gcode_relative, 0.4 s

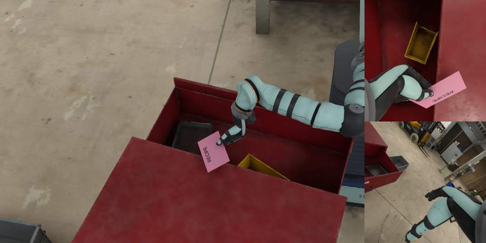R 405 20 486, 0 0 -100, 100 0 0, 81, tips 13 -10 103, 18 89 104, 3 90 105. L 550 554 249, 69 58 -42, 33 27 91, 0, tips 12 -31 105, 18 -40 105, 3 -43 105. Camera 329 1384 1471, 23 -58 -78, -97 -22 -12

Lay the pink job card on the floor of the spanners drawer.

T2 G91 G1 X-1.1 Y-12.9 Z0.9 A-0.3 B0.2 C-2.5 S0.0
